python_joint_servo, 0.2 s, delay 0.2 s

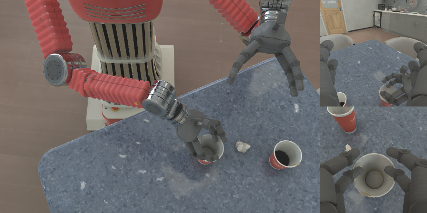R joints 74 -14 -60 68 45 -59 97, 600 312 872, 37 68 -63, 88 -48 0, 42, tips 18 -29 147, 18 29 147, -18 27 147, -18 -27 146. L joints 31 43 31 136 60 -76 99, 518 391 1125, 97 -22 -7, -22 -98 -2, 126, tips 18 74 147, 18 -74 147, -18 -74 147, -18 74 147. Torso joints 292. Camera 870 148 1798, -40 1 -92, 0 100 1
right.servo_j([1.294, -0.243, -1.053, 1.194, 0.787, -1.037, 1.702])
right.gripper.move(0.042)
right.move_thumb(0.018, -0.029, 0.147)
right.move_index(0.018, 0.029, 0.147)
right.move_middle(-0.018, 0.027, 0.147)
right.move_ring(-0.018, -0.027, 0.146)
left.servo_j([0.549, 0.755, 0.537, 2.375, 1.041, -1.324, 1.729])
left.gripper.move(0.126)
left.move_thumb(0.018, 0.074, 0.147)
left.move_index(0.018, -0.074, 0.147)
left.move_middle(-0.018, -0.074, 0.147)
left.move_ring(-0.018, 0.074, 0.147)
torso.move(0.292)

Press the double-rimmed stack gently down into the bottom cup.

right.servo_j([1.333, -0.213, -1.023, 1.254, 0.817, -1.101, 1.718])
right.gripper.move(0.044)
right.move_thumb(0.018, -0.031, 0.147)
right.move_index(0.018, 0.031, 0.147)
right.move_middle(-0.018, 0.033, 0.147)
right.move_ring(-0.018, -0.032, 0.147)
left.servo_j([0.520, 0.780, 0.533, 2.339, 1.037, -1.368, 1.732])
left.gripper.move(0.103)
left.move_thumb(0.018, 0.059, 0.147)
left.move_index(0.018, -0.058, 0.147)
left.move_middle(-0.018, -0.058, 0.147)
left.move_ring(-0.018, 0.058, 0.147)
